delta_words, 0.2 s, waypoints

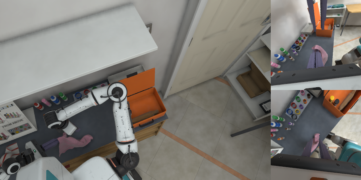R -343 1005 212, 6 100 7, 79 0 -61, 28. L -439 1059 159, 58 58 57, 70 0 -72, 2. Base. Camera 1281, 0 91 40, 100 1 0

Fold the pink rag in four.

R right 20 away 10 tipnear 1 ccw 9 L left 20 up 20 near 10 tipnear 4 cw 1 tipleft 5 open 1 B500500500
